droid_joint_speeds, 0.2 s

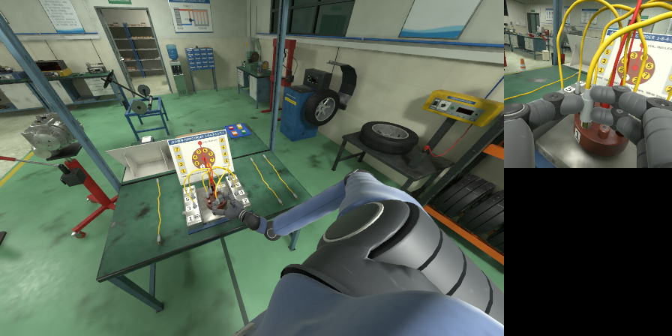R joints 26 62 -84 113 53 -18 132, 718 -307 984, 97 22 -10, 23 -97 7, 7, tips 0 -16 158, 15 11 160, -15 14 160. Torso joints 905. Base. Head -40 39. Camera 119 -64 1731, 59 -49 -64, -64 -77 0

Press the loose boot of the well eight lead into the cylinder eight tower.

[-0.06, -0.61, 0.22, -0.10, 0.70, -0.63, -0.60, 1.00, 0.000, 0.000, 0.000, 0.000, 0.000, 0.000, 0.000, 0.000, 0.000, 0.002, 0.000, 0.000, 0.00, 0.00, 0.00]
